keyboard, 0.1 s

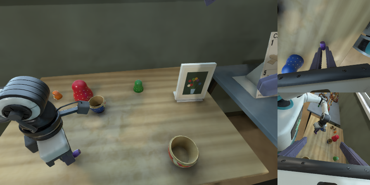R 107 42 142, -78 62 11, -13 -34 93, 128. L -220 415 128, -8 99 -6, 62 0 -78, 14. Base. Head -11 45. Camera 452, 0 71 71, 100 0 0

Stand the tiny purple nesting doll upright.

L> f1 w1 e3 x6
